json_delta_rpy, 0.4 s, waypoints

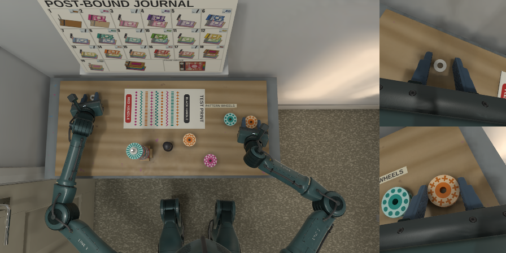R 578 -215 31, 71 -13 -70, -18 -98 0, 52. L 688 443 49, 71 11 -70, 17 -99 1, 37. Base. Camera 411 47 1185, 13 -1 -99, -1 -100 1

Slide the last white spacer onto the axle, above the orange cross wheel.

{"right": {"position": {"x": 0.9, "y": 0.2, "z": 1.1}, "grip": 0.38}, "left": {"position": {"x": 0.3, "y": 1.1, "z": -1.0}}, "base": {"forward": 0.6, "left": 0.0, "turn_left": 0.0}}
